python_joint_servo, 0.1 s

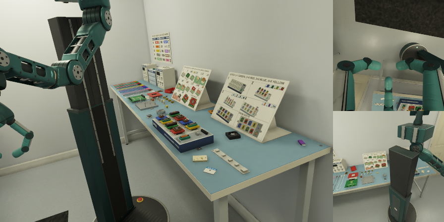R joints 68 50 63 10 -75 165, 327 -556 267, 0 0 -100, -61 79 0, 38, tips 0 -27 137, 24 14 137, -23 14 136. Torso joints 832. Base. Camera 942 -686 509, -58 75 -32, 81 58 -11
arm.servo_j([1.186, 0.881, 1.102, 0.176, -1.305, 2.887])
arm.gripper.move(0.038)
arm.move_thumb(0.000, -0.027, 0.137)
arm.move_index(0.024, 0.014, 0.137)
arm.move_middle(-0.023, 0.014, 0.136)
torso.move(0.832)
base.move(0.000, 0.000, 0.000)

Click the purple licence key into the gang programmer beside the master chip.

arm.servo_j([1.193, 0.881, 1.099, 0.183, -1.303, 2.882])
arm.gripper.move(0.037)
arm.move_thumb(0.000, -0.026, 0.137)
arm.move_index(0.023, 0.013, 0.136)
arm.move_middle(-0.023, 0.013, 0.136)
base.move(0.006, 0.000, 0.039)
